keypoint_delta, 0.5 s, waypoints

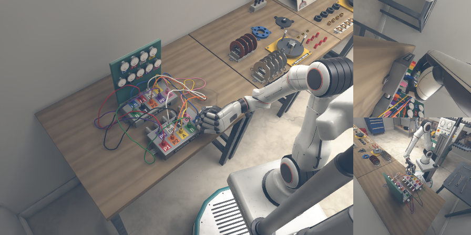R 131 981 691, -90 26 34, -33 7 -94, 1, tips 25 49 155, 26 79 157, 9 64 89, -14 61 79, -32 60 72. Base. Camera 1059, 4 82 57, 100 -5 0

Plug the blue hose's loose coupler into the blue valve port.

R500506500499500496501500504t504525486i505477485m500500500r500500501l500500500 B500500500
